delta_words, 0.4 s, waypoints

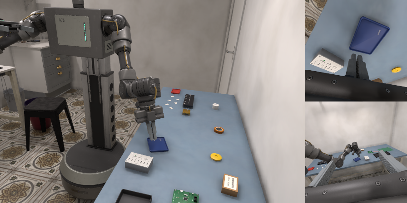R -592 110 993, 92 7 -39, -38 -11 -92, 110. L 21 484 734, 21 94 -27, 95 -13 29, 3. Camera 549, 2 40 91, 100 -4 0

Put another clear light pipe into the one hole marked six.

R right 1 tipaway 0 L left 5 up 7 near 18 tipnear 10 cw 25 tipright 17 open 2
